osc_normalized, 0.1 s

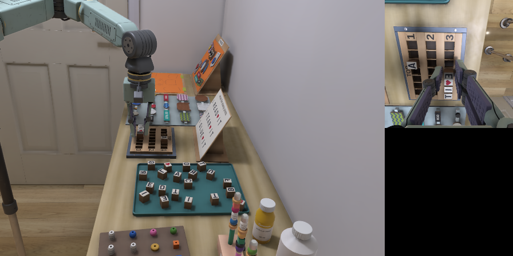R 565 232 55, 0 0 -100, -92 -39 0, 23. Base. Camera 942 -554 493, -24 86 -44, 95 30 6

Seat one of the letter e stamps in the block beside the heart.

[0.000, -0.001, 0.002, 0.000, 0.000, 0.000, 0.99, 0.000, 0.000, 0.000]
